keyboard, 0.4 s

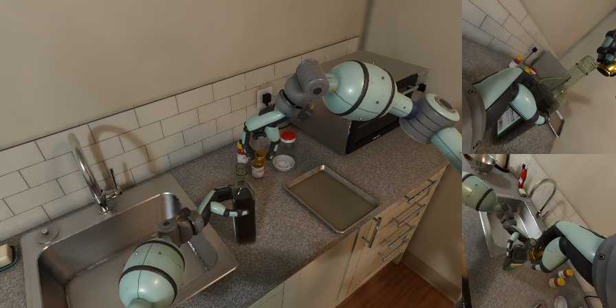R 46 448 580, 1 100 -1, -96 1 29, 25, tips 15 27 124, 24 67 125, 6 67 125, -10 43 56. L -4 611 578, 98 16 8, 8 0 -100, 57, tips 16 -10 124, 21 -82 125, 4 -82 125, -13 -82 122. Camera 1678, -4 61 79, 100 6 0

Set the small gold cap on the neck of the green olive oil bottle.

R> a46 r10 s2 q2 x14 L> x15 thumb -2 1 -1 ring 1 1 -1
